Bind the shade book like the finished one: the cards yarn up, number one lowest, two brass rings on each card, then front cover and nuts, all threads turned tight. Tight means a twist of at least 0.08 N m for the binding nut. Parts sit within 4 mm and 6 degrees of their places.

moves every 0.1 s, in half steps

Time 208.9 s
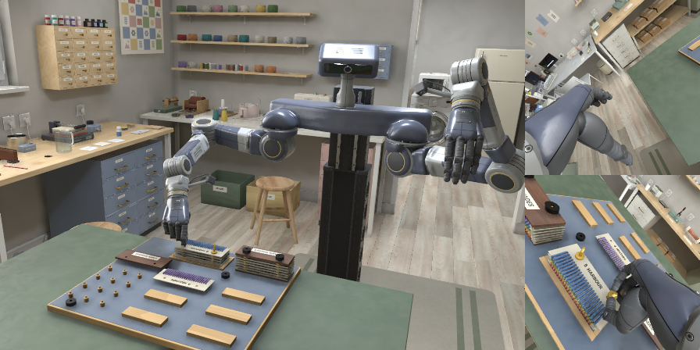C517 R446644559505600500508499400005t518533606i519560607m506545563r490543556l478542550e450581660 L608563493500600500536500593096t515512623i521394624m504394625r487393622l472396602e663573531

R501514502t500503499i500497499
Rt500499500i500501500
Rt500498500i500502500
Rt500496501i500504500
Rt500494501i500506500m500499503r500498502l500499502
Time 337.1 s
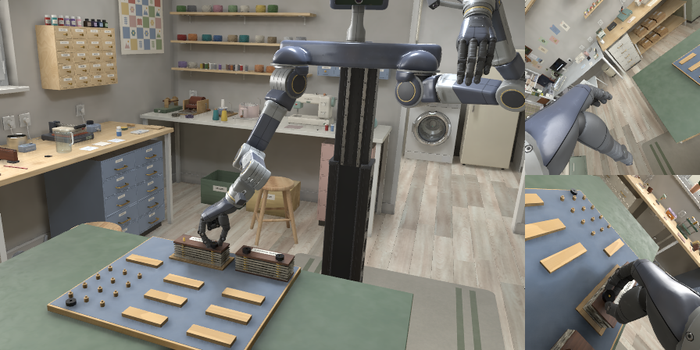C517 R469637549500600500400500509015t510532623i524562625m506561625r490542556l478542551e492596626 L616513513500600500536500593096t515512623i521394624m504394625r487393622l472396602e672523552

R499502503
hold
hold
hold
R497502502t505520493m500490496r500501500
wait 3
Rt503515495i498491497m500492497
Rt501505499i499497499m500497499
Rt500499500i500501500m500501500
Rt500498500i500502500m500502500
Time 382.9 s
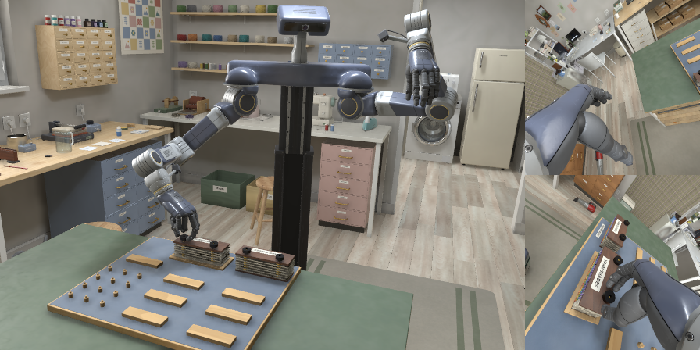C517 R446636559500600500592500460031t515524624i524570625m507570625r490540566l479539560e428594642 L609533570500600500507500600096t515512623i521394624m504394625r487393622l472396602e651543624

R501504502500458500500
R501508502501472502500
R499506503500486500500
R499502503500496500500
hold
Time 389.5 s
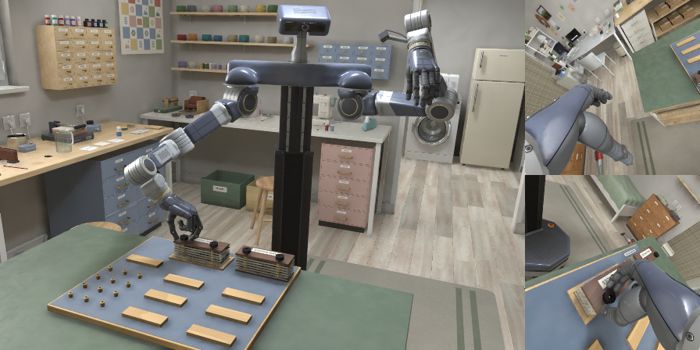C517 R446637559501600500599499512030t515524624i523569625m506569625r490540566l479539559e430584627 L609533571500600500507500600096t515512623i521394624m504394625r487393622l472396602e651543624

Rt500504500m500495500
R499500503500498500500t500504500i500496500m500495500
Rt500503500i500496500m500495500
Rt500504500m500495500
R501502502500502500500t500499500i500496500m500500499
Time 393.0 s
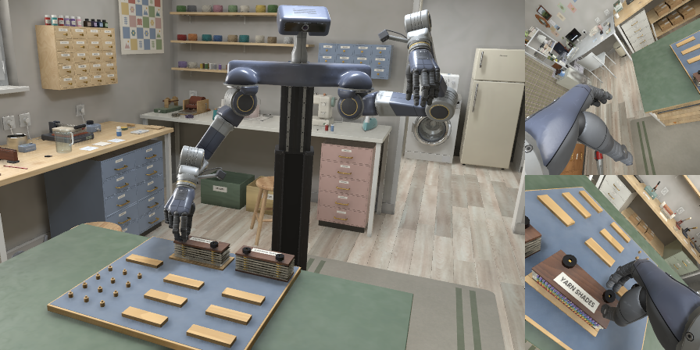C517 R447636559500600501489501401031t515524624i524569625m506570626r490540564l479539559e439611658 L609533571500600500507500600096t515512623i521394624m504394625r487393622l472396602e651543624

R497502502500400500500r500500502
R497502502499400498500r500500502
R498500501499398498500
R499500503499398498500
R498498501499398498500
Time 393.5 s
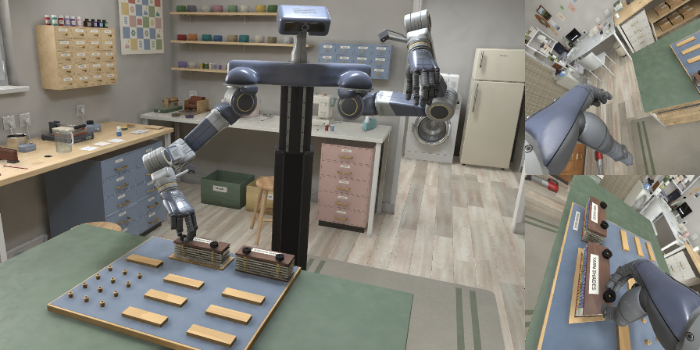C517 R446636559500600500575500433031t515524624i524569625m506570626r490540566l479539560e428599652 L609533571500600500507500600096t515512623i521394624m504394625r487393622l472396602e651543624

R500498500499398498500
R500500500500402500500
R501500502498418501500
R501500502497436499500e512454434
R499504503500456500500
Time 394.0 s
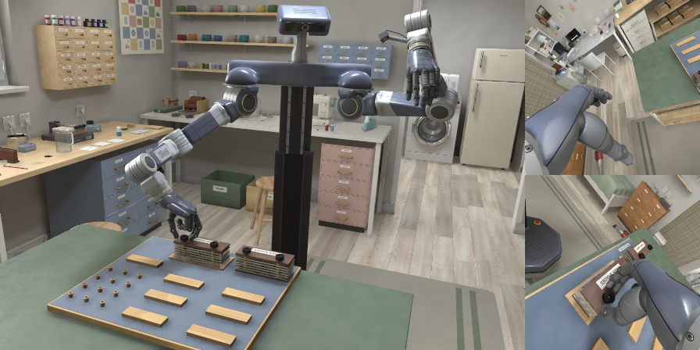C517 R446636559500600500600500503031t515524624i524569625m506570626r490540566l479539560e428586631 L609533571500600500507500600096t515512623i521394624m504394625r487393622l472396602e651543624

R499506503500472500500
R499506503500486500500
hold
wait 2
R501502502t500505500i500495500m500494500
hold
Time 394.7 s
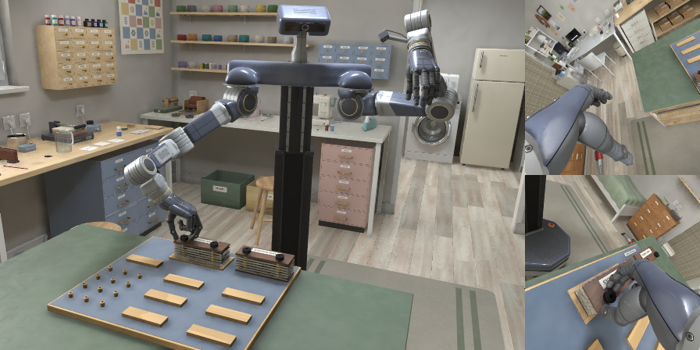C517 R446637559500600500599500513029t515525624i524569625m506569626r490540566l479539560e430583627 L609533571500600500507500600096t515512623i521394624m504394625r487393622l472396602e651543624

Ri500495500m500494500
R501500502500498500500t500504500i500495500m500494500
Rt500504500i500495500m500499500
R501500502500500500500t500499500i500495500
R501502502500502500500t500502500i500499500m500497499
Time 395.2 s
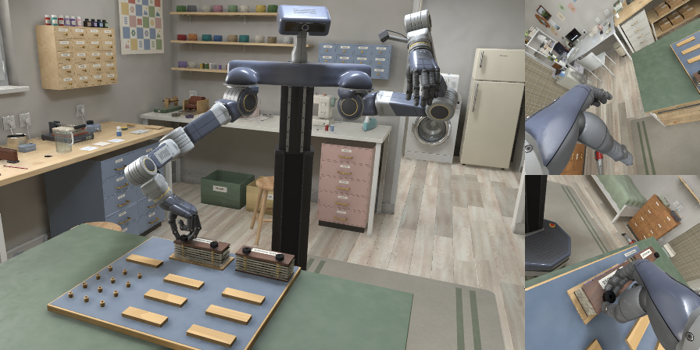C517 R446637559500600500599500513019t515529625i524562626m507564626r490540566l479539560e430583626 L609533571500600500507500600096t515512623i521394624m504394625r487393622l472396602e651543624

R501502502500506500500t500506498i499498499m500494498r500500499l500500499
R499502503500526500500t500508498i499498499r500500497l500500497
R499502503498550501500t501509498i499497499
R499502503498576501500t501509498r500500497
R499502503500594500500m499495498r500500497l501501497e483550589
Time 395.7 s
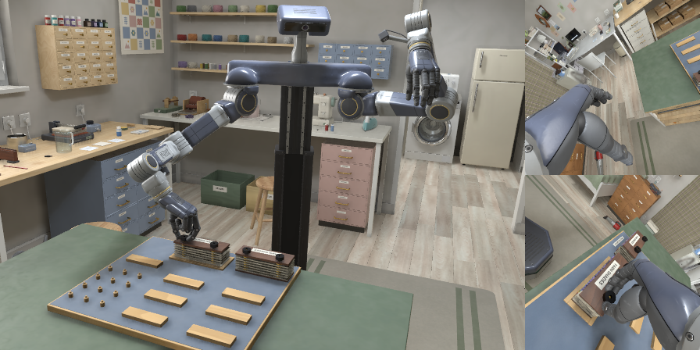C517 R446637559499600500597500477017t515530624i523561626m507563626r490540563l479539557e427590637 L609533571500600500507500600096t515512623i521394624m504394625r487393622l472396602e651543624

R499502503500604500500i500496499m499494498
R499502503500606500500t501510497r500500497
R501502502499604498500t501511497i499495498m500493497r500501497l500500498
R501502502499600498500l500500498e523540549
R501502502500600500500r500501498l500500498
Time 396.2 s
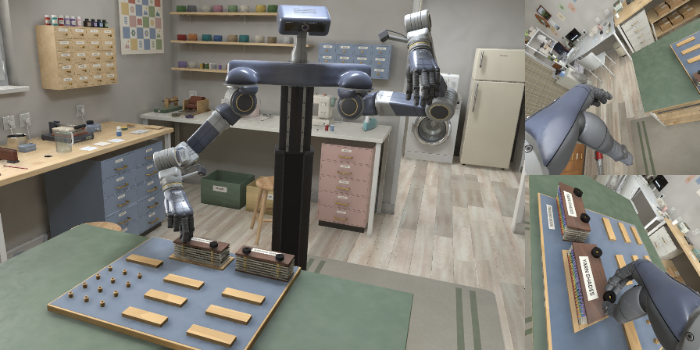C517 R446637559500600500536500407017t515530624i524561625m506563626r490541558l479540553e430604658 L609533571500600500507500600096t515512623i521394624m504394625r487393622l472396602e651543624

R501502502500600500500r500501498l500501498
R501502502502602499500
R501502502502606499500
R501502502500606500500r499501499l500501499e534510444
R501502502501604502500
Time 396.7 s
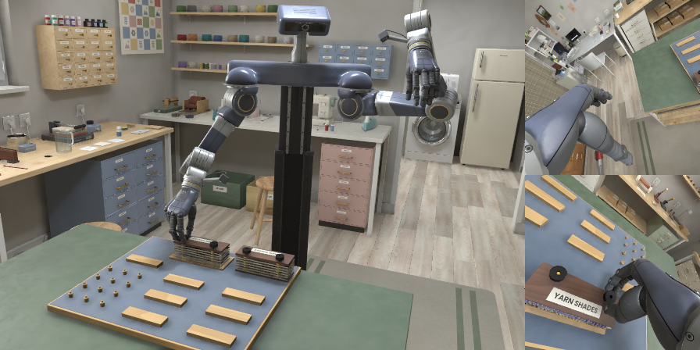C517 R446637559501600499444500417017t515530624i523561625m507563626r490542556l478541551e442612654 L609533571500600500507500600096t515512623i521394624m504394625r487393622l472396602e650543624

R501502502501590502500
R501502502501570502500t501509498i500496499m499494498r500501500
R501500502503542501500t500504499i500498499m500497499
R502500503503518501500t500499500i500501500m500501500r500499500
R499502503502504499500t500498500i499502500m500502500r500499500
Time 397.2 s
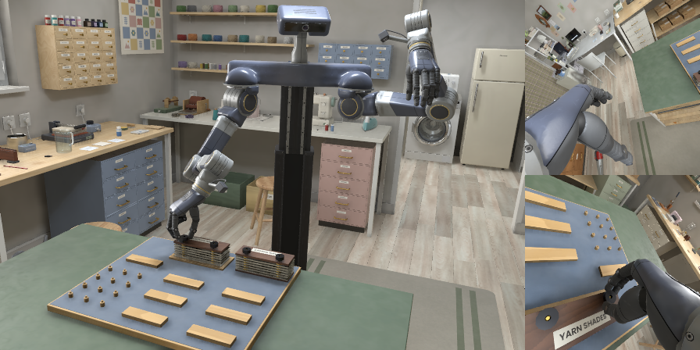C517 R446637558500600499409499458018t514530624i524562625m506564626r490543556l478542551e447611641 L609533571500600500507500600096t515512623i521394624m504394625r487393622l472396602e651543624

Rt500497500i499503500m500503500
R499498503500498500500t500496500i500504500m500504500e491492496
R499496503500496500500t500496500i500506500m500505500r500499502l500499501
R499498503500478500500r500499506l501498505
R499500503500456500500t501498500i500503500m500502499r500499505l500498504
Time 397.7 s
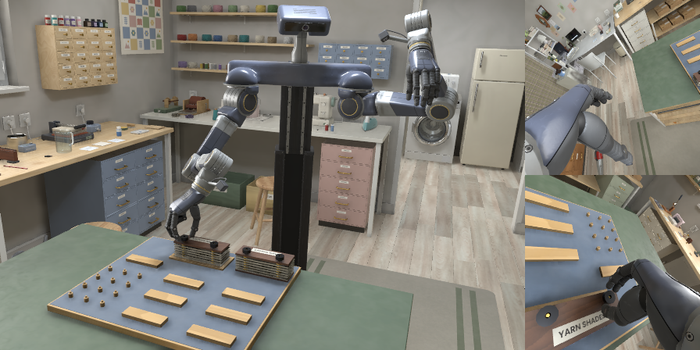C517 R447636558500600500412500452029t514525624i523568625m506570626r490541558l478541552e445611643 L609533571500600500507500600096t515512623i521394624m504394625r487393622l472396602e651543624

R499502503500432500500l501498504
R499502503500410500500r500500502l500499504e470502560
R499502505500400500500r500500502
R498500504500400500500r500500502l500501503
R499500503499398498500r500500502l501500502e451468527
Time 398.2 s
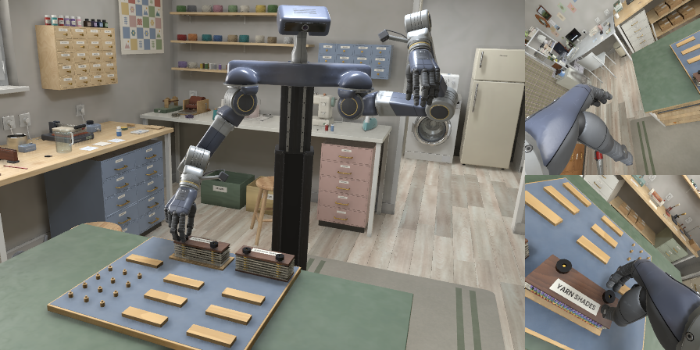C517 R447636559500600501475501403031t515524624i523569625m506570625r490540563l478539558e438611657 L609533571500600500507500600096t515512623i521394624m504394625r487393622l472396602e651543624

R498502501499398498500r500500502
R497502502499398498500r500500502
R498500501499398498500
R498500501499398498500r500500501
R498500501499398498500
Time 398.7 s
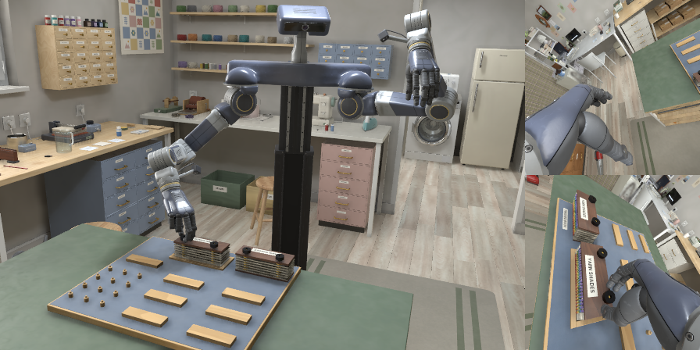C517 R446636559500600501565501424031t515524624i523569625m506570625r490540566l479539560e427599652 L609533571500600500507500600096t515512623i521394624m504394625r487393622l472396602e651543624

R500498500499398498500
R501498502498400501500
R501500502498414501500
R501500502500432500500e515452428
R501504502500452500500
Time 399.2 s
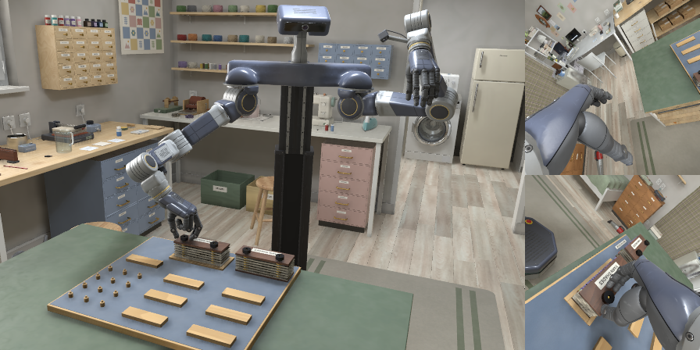C517 R446636559500600500600500497031t515524624i523569625m506570625r490540566l479539560e428585631 L609533571500600500507500600096t515512623i521394624m504394625r487393622l472396602e651543624

R498506501500470500500
R499506503500484500500
hold
hold
Rt500502500i500498500m500498500
Rt500505500i500496500m500496500
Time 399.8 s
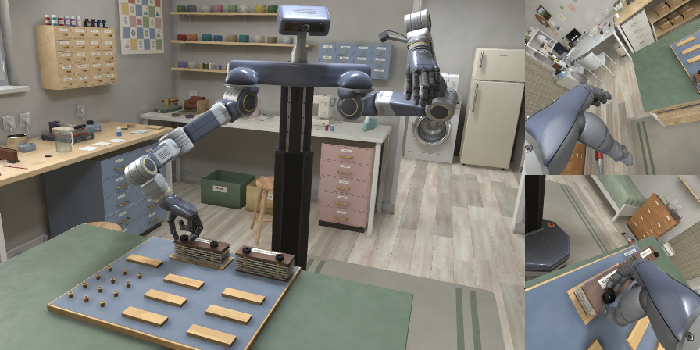C517 R446637559500600500599500512029t515525624i523568625m506569625r490540566l479539560e430583626 L609533571500600500507500600096t515512623i521394624m504394625r487393622l472396602e651543624

R499502503500498500500m500496500
Rt500504500i500496500m500496500
Rt500504500i500496500m500496500
Rt500504500i500496500m500496500
R501500502500502500500t500499500i501500500m500496500
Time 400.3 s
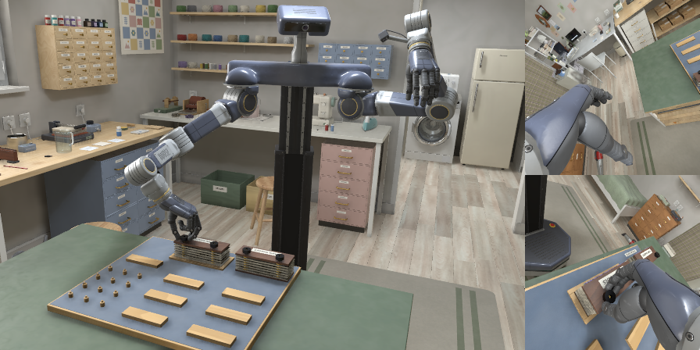C517 R446637559500600500599500513020t515529625i524564626m506564625r490540566l479539560e430583626 L609533571500600500507500600096t515512623i521394624m504394625r487393622l472396602e651543624

R501502502500506500500t500501500i500499500m500499500
R499502503498526501500t500506498i500497499m500499499r500500499l500500499
R499502503498550501500t501510498i499496499m500498499r500500497l500500497
R499502503500576500500t501506498i500498499m500499499l501500497e475540575
R500500504500596500500t502506499i499497499m500498499r500500497
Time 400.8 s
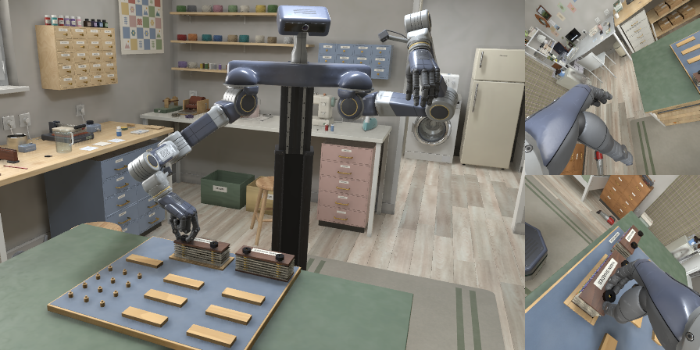C517 R446637559499600500595501468018t514530624i524564625m506563625r490540563l479539557e426589637 L609533571500600500507500600096t515512623i521394624m504394625r487393622l472396602e651543624

R500500504500604500500t502507498m500497499r500500497l501501497
R502502503499606498500t502507498i499495499m500496499e505550583
R501502502499604498500t502508498r500500497
R502502503500602500500t502510497i499494498m499495498r500500497l500500498
R504502502500600500500l500500498
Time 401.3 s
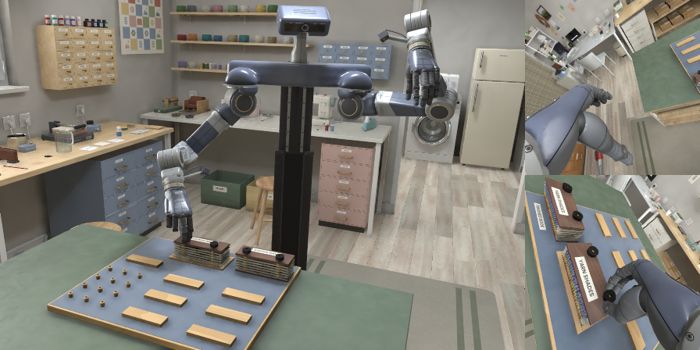C517 R446637559500600500526500404017t514531624i524563625m506563625r490540559l479540554e429603658 L609533571500600500507500600096t515512623i521394624m504394625r487393622l472396602e650543624

R503502501500600500500r500501498l500500498
R503502501501604502500t503510498r500501498l500501498
R501502502501606502500
R500502500501606502500e536510443
R500502500501606502500r499501499l500501499
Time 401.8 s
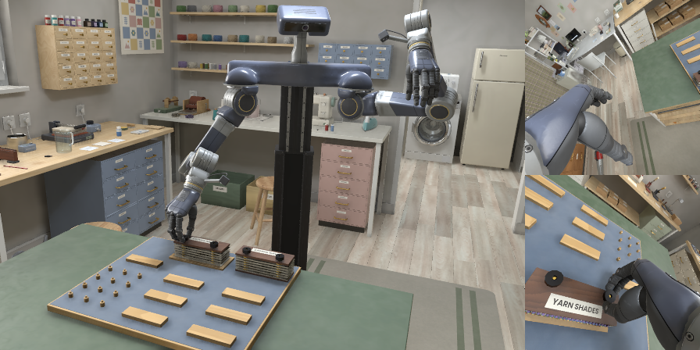C517 R446637559501600500435500424017t515531624i524563625m506563625r490541557l479541551e441612653 L609532571500600500507500600096t515512623i521394624m504394625r487393622l472396602e650543624

R500500500501592502500
R501500502501570502500t502509498i499495499m500497499e518486436
R501500502501542502500t501504499i500498499m500499499
Rt500499500i500501500m500501500r501499501l500499501
R499502503t500498500i500502500m500502500
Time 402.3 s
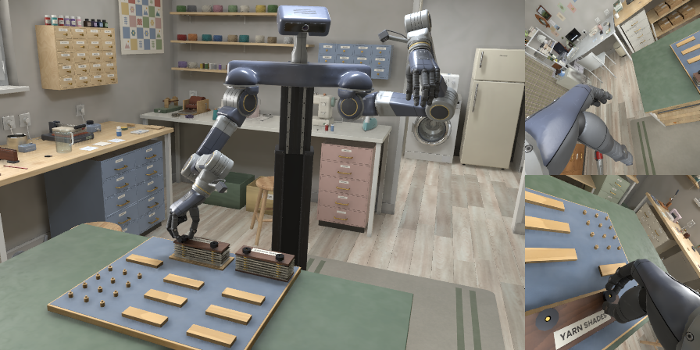C517 R447637559500600499409500459020t514530624i524565625m506564625r490541556l478541551e445610641 L609533571500600500507500600096t515512623i521394624m504394625r487393622l472396602e650543624

Rt500497500i500503500m500503500
R499498503t500496500i500504500m500504500
R499496503503496501500t501495500m500504500r500499502l501500502
R499496503500480500500r499499506l501499503
R499500503500456500500i500501500m501502500
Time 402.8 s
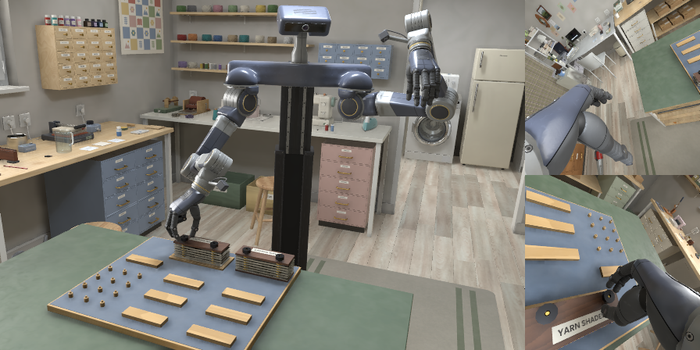C517 R447636559500600500414500449030t515524624i524569625m506569625r490540561l479540554e444610642 L609533570500600500507500600096t515512623i521394624m504394625r487393622l472396602e651543624

R499502503500430500500i500501500l500499505e475504552
R498502504500410500500r500500502
R498502504500400500500r500500502
R499502503500398500500r500500502l500500502e458482546
R499502503499398498500r500500502
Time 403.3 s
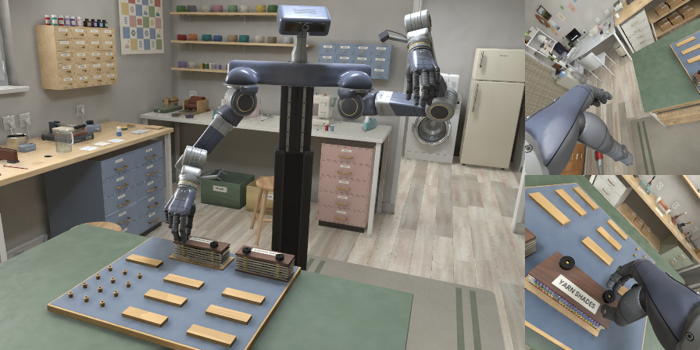C517 R447636559499600501483501401031t515524624i524570625m507570625r490540565l478539559e437610657 L609533571500600500507500600096t515512623i521394624m504394625r487393622l472396602e651543624

R498502504499398498500
R498500501499398498500r500501501
R498500501499398498500
R498500501499398498500
R498500501499396498500
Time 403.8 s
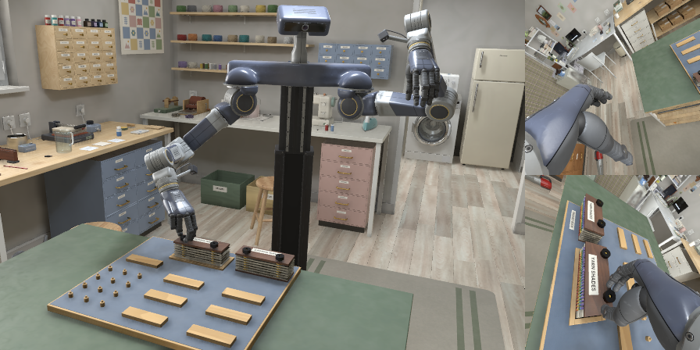C517 R446636559500600500571500430031t515524624i524570625m507570625r490540566l478539559e426598653 L609533571500600500507500600096t515512623i521394624m504394625r487393622l472396602e650543624

R500500500500396500500
R500500500500398500500e503438405
R501498502499414498500
R501498502499432498500
R501504502498452501500
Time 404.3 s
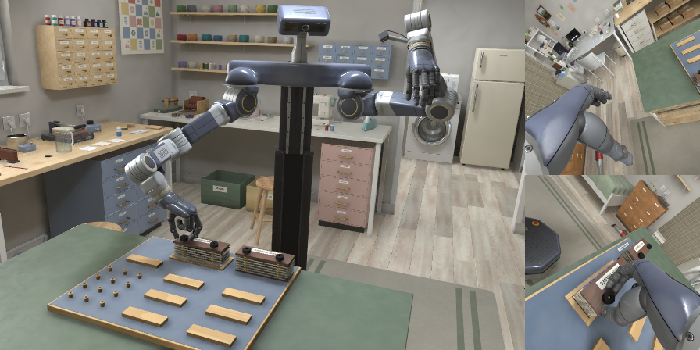C517 R446636559501600500600499502031t515524624i524570625m507570625r490540566l478539559e427585631 L609533571500600500507500600096t515512623i521394624m504394625r487393622l472396602e651543624

R499508503498470501500
R498506504500484500500
hold
hold
R500502500500496500500
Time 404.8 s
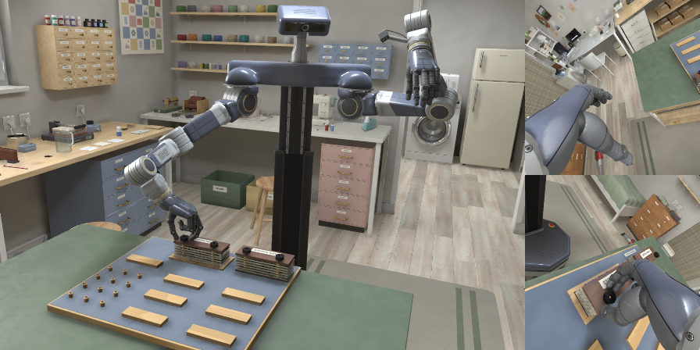C517 R446637559501600500599499513031t515524624i524570625m507570625r490540566l478539559e430583627 L609533571500600500507500600096t515512623i521394624m504394625r487393622l472396602e651543624

R500502500500490500500
R500502500500486500500
R501500502499486503500t500504500i500496500m500497500
R501500502t500505500m500496500
R501502502500498500500i500496500m500496500
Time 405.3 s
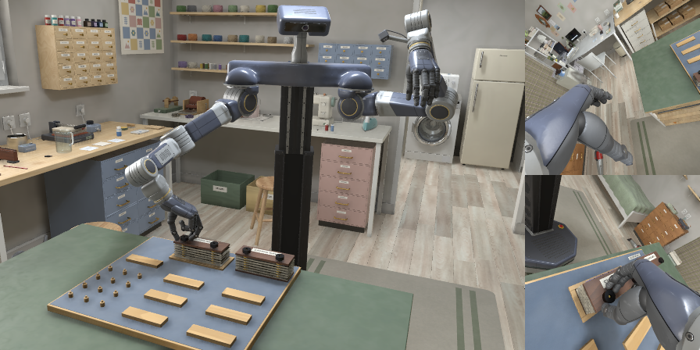C517 R446637558500600500597500522024t515527624i524566625m507567625r490540566l478539559e431581624 L609533571500600500507500600096t515512623i521394624m504394625r487393622l472396602e651543624

R499502503t500504500i500495500m500496500
R499500503500498500500t500504500m500496500
Rt500499500i500495500m500496500
R501502502500500500500t500501500i500499500m499500500
Rt500506498i499498499m500499499r500500499
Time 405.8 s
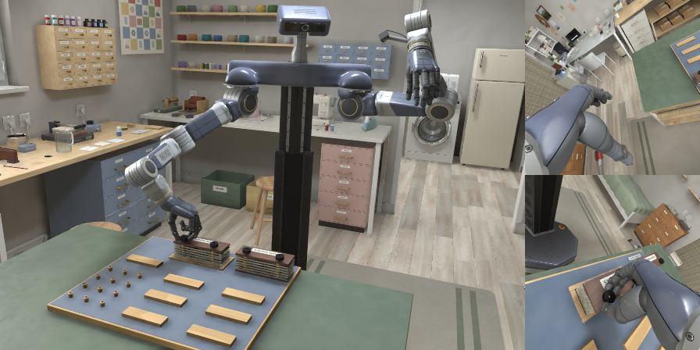C517 R446637558500600500597500523020t515528625i524563626m506564625r490540566l478539559e432581623 L609533571500600500507500600096t515512623i521394624m504394625r487393622l472396602e651543624

R499502503500506500500t501511497i499497498m500497498r500500497l501501498
R499502503500526500500t501513496i499495498m500495498e484508524
R501500502500552500500t501511497r500500497l501501497
R500500504500578500500r500500497
R500502504497598499500l500500498e471554599
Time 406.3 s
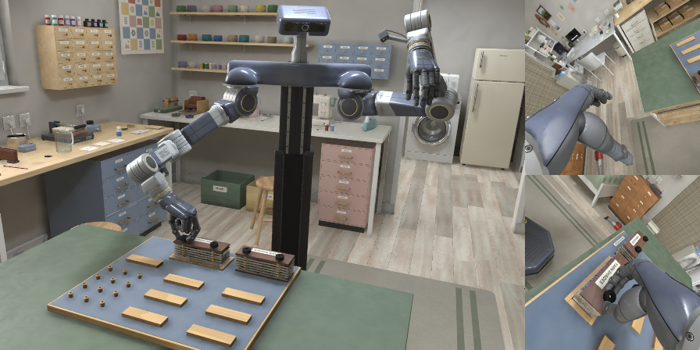C517 R446637559500600500597500477017t515531624i524562625m506564625r490541562l479540556e427587634 L609533571500600500507500600096t515512623i521394624m504394625r487393622l472396602e651543624

R501502502497606499500r500500497l500500498
R501502502500608500500l500500498
R501502502502604499500
R501502502500600500500r500501497l500501498e512536556
R501502502500600500500
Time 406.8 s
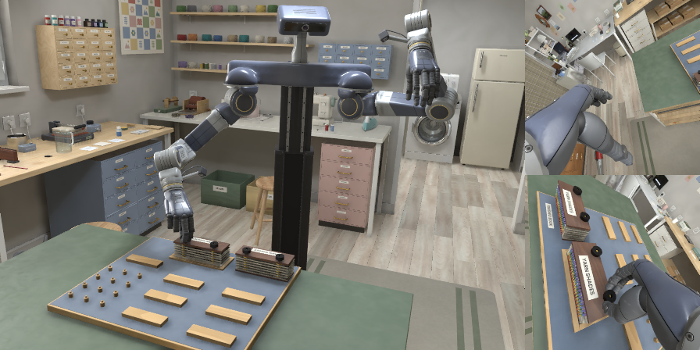C517 R446637559499600500535501406017t515531624i524562625m506564625r490541558l478541553e427601657 L609533571500600500507500600096t515512623i521394624m504394625r487393622l472396602e651543624

R503500501499598498500
R503500501499600498500r500501498l500501498
R501502502500606500500
R500502500501610502500e542520449
R500502500501610502500
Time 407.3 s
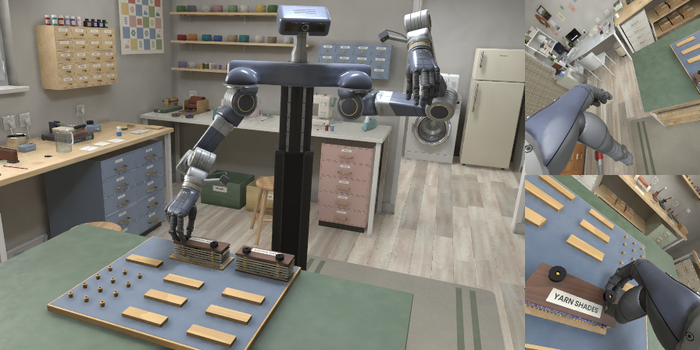C517 R446637558500600499442500419017t514531624i524562625m506564625r490542556l478542551e438610655 L609533571500600500507500600096t515512623i521394624m504394625r487393622l472396602e650543624

R500502500501596502500
R499500503503576501500r499501500e523488433
R499500503502550499500t501504499i500498500m500498499r500501500
R499502503500522500500t500499500i500501500m500500499r500499500
Rt500498500i500502500m500502500r500499500
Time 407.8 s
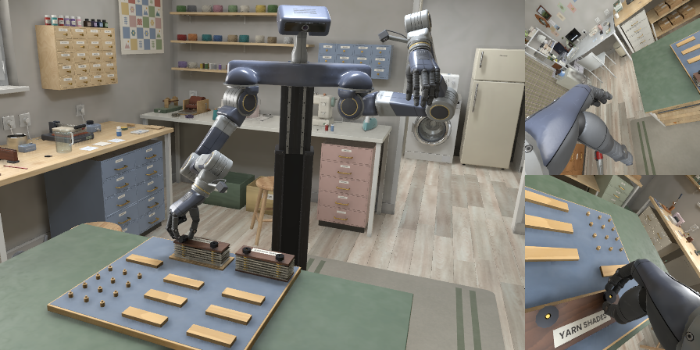C517 R446637558500600499410500456019t514529624i524563625m506565625r490542556l478542551e444610642 L609533571500600500507500600096t515512623i521394624m504394625r487393622l472396602e651543624

Rt500497500i500503500m500503500
R499498503503498501500t500496500i500504500m500504500
R498496501
R500496500500484500500i500503500r500499502l500499502
R501500502500460500500t501498500i500502500r500499506l500499503
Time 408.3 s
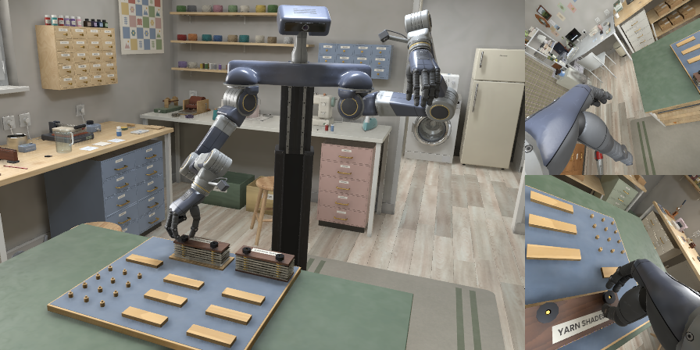C517 R447636558500600500415500448028t514526624i524568625m506569625r490541557l478541552e443609642 L609533570500600500507500600096t515512623i521394624m504394625r487393622l472396602e651543624

R499502505500434500500i500502500r500499505l501498506e472502550
R498502504499412498500l500499504
R498502504499400498500r500501504l500500503
R499502503500394500500m500501500l500500502e454478548
R499500503498396501500
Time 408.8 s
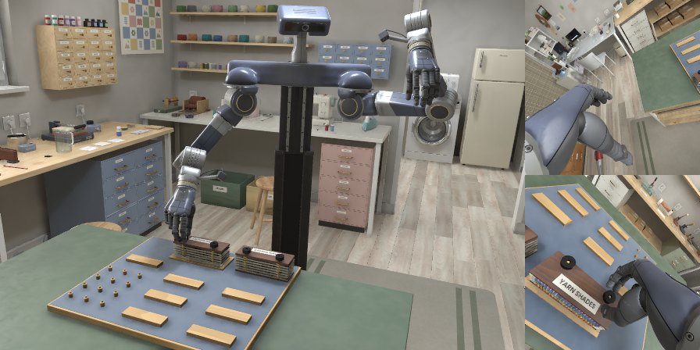C517 R447636559499600501485501401030t515524624i524569625m506569625r490541564l478540557e435608657 L609533571500600500507500600096t515512623i521394624m504394625r487393622l472396602e651543624

R497500502499398498500r500500502
R498502501499400498500l500500501
R498500501499400498500r500499501
R499500503499398498500r500499501
R498498501499398498500l501499501
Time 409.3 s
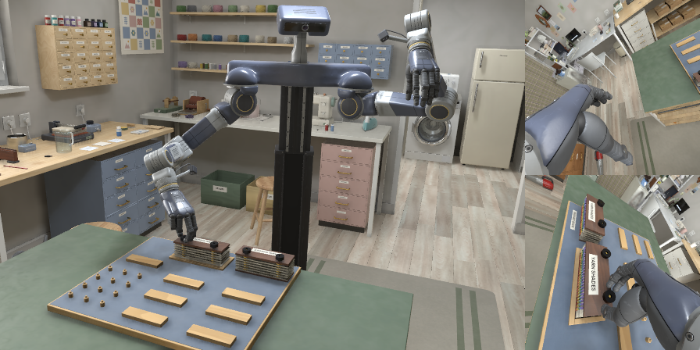C517 R446637559500600500572500431030t515524624i524569625m506570625r490540566l478540559e425597653 L609533571500600500507500600096t515512623i521394624m504394625r487393622l472396602e650543624

R500500500499396498500
R500500500500394500500e508436400
R500498500498404501500
R500498500497424499500
R501502502499444498500
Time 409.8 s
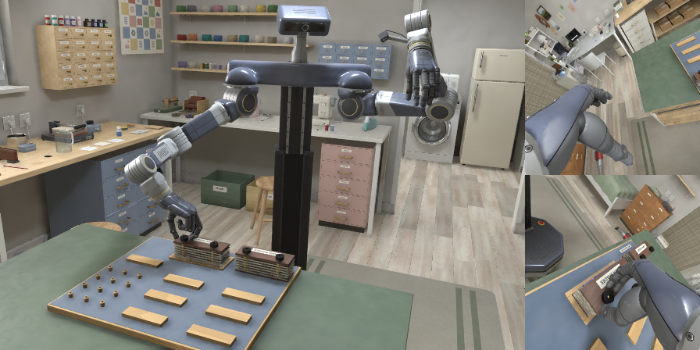C517 R446636558501600499600499508030t515524624i524569625m506570625r490540566l479539559e428583629 L609533570500600500507500600096t515512623i521394624m504394625r487393622l472396602e651543624

R499506503500462500500
R499508503501478502500
hold
R499502503500498500500
hold
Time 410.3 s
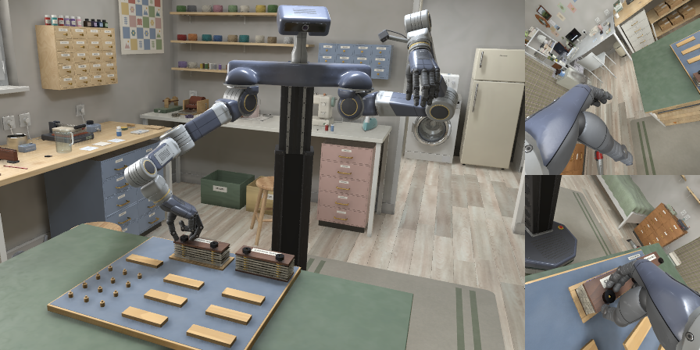C517 R446637558501600500597499523030t515524624i524569625m506570625r490540566l479539559e431580623 L609533571500600500507500600096t515512623i521394624m504394625r487393622l472396602e651543624

hold
Rt500504500i500496500m500496500
hold
R502502503498498501500i500496500
Rt500503500i500496500m500496500
R499500503500500500500t500503500i500496500
